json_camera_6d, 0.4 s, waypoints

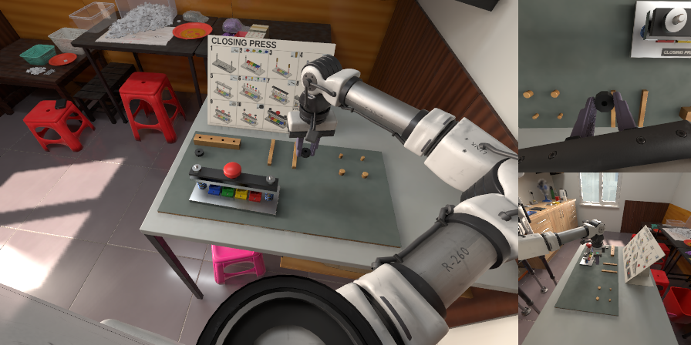R 128 -59 674, 1 62 78, -100 4 -3, 27. Base. Camera 1415, 0 -63 -78
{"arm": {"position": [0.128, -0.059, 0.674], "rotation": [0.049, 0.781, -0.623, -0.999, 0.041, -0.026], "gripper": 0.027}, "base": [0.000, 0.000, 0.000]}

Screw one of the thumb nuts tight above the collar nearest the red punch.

{"arm": {"position": [0.067, -0.044, 0.603], "rotation": [0.332, 0.735, -0.591, -0.943, 0.255, -0.212], "gripper": 0.016}, "base": [0.000, 0.000, 0.000]}
